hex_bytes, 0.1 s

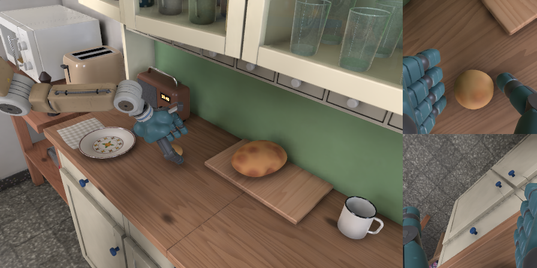R 79 569 142, 0 100 0, 0 0 100, 156, tips 0 -96 181, 43 93 184, 14 93 184, -14 93 184, -43 93 184. L -71 631 891, 47 83 29, 21 21 -96, 85, tips 0 56 180, 43 -55 183, 14 -55 183, -14 -55 183, -43 -55 183. Camera 676, 2 55 84, 100 -3 0

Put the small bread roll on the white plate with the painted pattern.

8008008008008008000008008008008008008008008008008008008008008008007FE80280480080080083D8007F480080080E80080080E80080080E80080080E800
